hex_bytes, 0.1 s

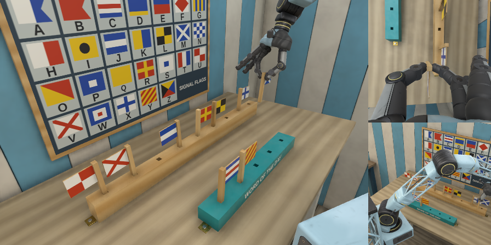R 320 265 926, -34 91 -23, -70 -8 71, 6, tips 0 -17 175, 30 108 171, 0 12 177, -30 103 173. Base. Camera 476, -2 46 89, 100 4 0

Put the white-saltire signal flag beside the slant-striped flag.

90379286E7FF7EC800FFF8008008008008008008008008008007EC802800800800
